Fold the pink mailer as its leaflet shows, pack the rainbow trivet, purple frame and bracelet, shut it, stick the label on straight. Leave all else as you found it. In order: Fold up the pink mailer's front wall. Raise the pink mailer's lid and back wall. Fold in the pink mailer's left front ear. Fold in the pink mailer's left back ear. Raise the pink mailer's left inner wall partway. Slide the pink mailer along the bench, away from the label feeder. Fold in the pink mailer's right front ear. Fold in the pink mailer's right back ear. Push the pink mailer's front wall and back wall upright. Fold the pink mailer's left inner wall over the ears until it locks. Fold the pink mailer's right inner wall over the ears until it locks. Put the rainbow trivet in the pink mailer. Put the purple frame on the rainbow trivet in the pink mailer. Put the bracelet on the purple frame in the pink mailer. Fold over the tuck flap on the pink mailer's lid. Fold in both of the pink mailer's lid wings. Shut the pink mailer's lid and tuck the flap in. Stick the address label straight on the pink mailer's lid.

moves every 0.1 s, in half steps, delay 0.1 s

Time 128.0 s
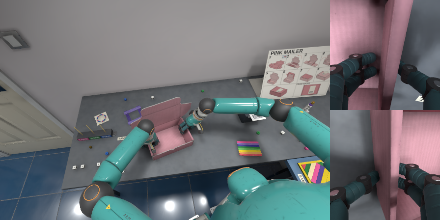C556 R517703352464593496414465462016t500485644i512518647m488518647e613643343 L468706335491599508408495460024t500521645i512479646m488480646e444632263

R499502502497500507500 Li500473505
R501502503496500509500t500519491i500482492m500478490
R501502503495500509500
R499502502495500509500t500519491i500480492m500477489 Li500474505
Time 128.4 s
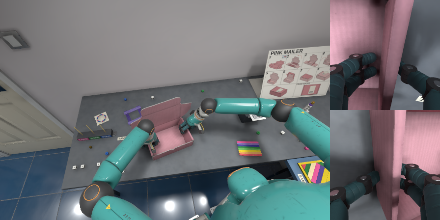C556 R517703352459591494416460463016t500485643i512518647m488518647e615644343 L468706335491599508408495460024t500521645i512479646m488480646e444632263

R499500502496500509500
R499500502496500511500t500520491i500481492m500477489
R499500502496500511500t500521490
Ri500486493
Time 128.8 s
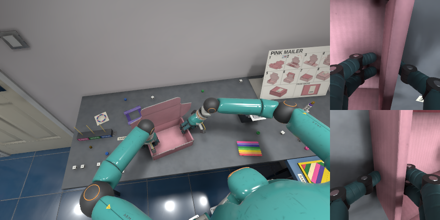C556 R517703352454588492419454464009t500487643i512513645m488513645e618646343 L468706335491599508408495460024t500521645i512480646m488480646e444632263

Rt500521490i500487494m500481491
hold
Li500474505
hold
R494502498500500494500
